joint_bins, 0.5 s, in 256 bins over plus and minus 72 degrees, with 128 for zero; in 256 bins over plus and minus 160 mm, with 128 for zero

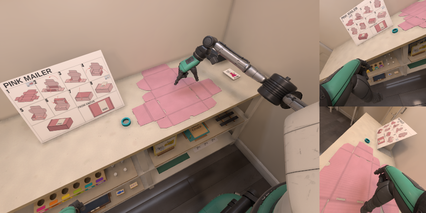R joints 89 26 -47 45 84 -83 -55, 698 -201 84, -2 -1 -100, 41 91 -2, 72, tips 15 -12 123, 15 106 124, 6 44 75, -10 40 66, -21 39 60. L joints -6 48 52 127 71 -95 9, 394 433 111, -4 -15 -99, -100 -4 4, 49, tips 15 -2 124, 16 -88 123, 6 -44 75, -10 -40 66, -21 -39 60. Torso joints 149. Base. Camera 226 261 678, 54 -33 -77, -57 -82 -5

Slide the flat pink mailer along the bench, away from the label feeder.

126 128 128 128 128 129 127 190 128 128 128 128 128 128 128 128 128 128 128 128 128 128 128 150 148 80 128 123 147 166 83 128 120 118 128 135 121 128 128 128 128 128 128 127 128 127 128 128 128 128
